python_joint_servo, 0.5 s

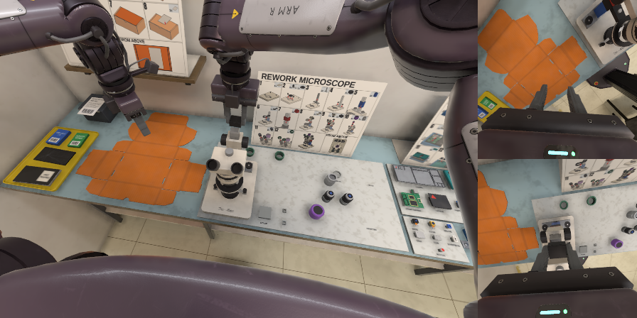R joints 122 -16 -128 63 -60 49 -7, 534 91 275, -1 0 -100, -5 -100 0, 33. L joints 132 58 -131 101 -82 20 -99, 474 351 264, 0 -1 -100, -71 -70 0, 40. Torso joints 732. Base. Camera 127 16 672, 56 9 -82, 16 -99 0
right.servo_j([2.135, -0.275, -2.237, 1.093, -1.050, 0.851, -0.116])
right.gripper.move(0.033)
left.servo_j([2.299, 1.006, -2.292, 1.755, -1.423, 0.344, -1.722])
left.gripper.move(0.040)
torso.move(0.732)
base.move(0.000, 0.000, 0.000)

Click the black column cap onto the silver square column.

right.servo_j([2.125, -0.277, -2.234, 1.103, -1.028, 0.833, -0.137])
right.gripper.move(0.022)
left.servo_j([2.299, 1.007, -2.292, 1.756, -1.423, 0.344, -1.722])
